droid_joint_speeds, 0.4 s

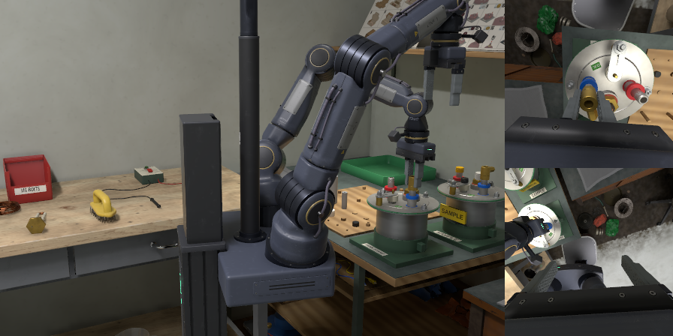R joints -18 17 16 59 -23 114 25, 413 -163 495, 0 0 -100, 0 -100 0, 110. L joints -22 35 11 88 -25 70 -123, 458 27 228, 0 0 -100, -24 97 0, 26. Torso joints 566. Base. Camera -293 -1360 655, 19 95 -25, 98 -20 -1

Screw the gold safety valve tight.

[0.00, 0.00, 0.00, 0.00, 0.00, 0.00, 0.00, 0.00, 0.11, 0.01, 0.16, 0.00, -0.09, 0.03, -0.68, 1.00, 0.000, 0.000, 0.000, 0.000]
